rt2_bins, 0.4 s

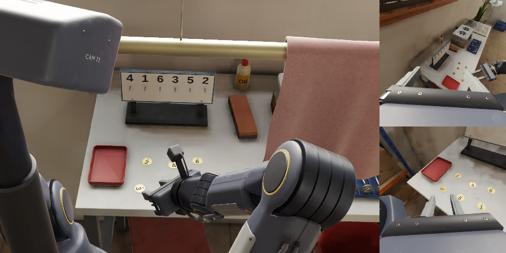R 317 159 58, 6 75 -66, 100 -8 0, 37. L 253 429 336, 79 -22 -57, -26 -97 2, 110. Camera -147 -341 918, 54 48 -70, 70 -71 5

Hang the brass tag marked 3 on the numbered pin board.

0 129 132 125 128 128 128 169 128 128 128 128 128 128 0
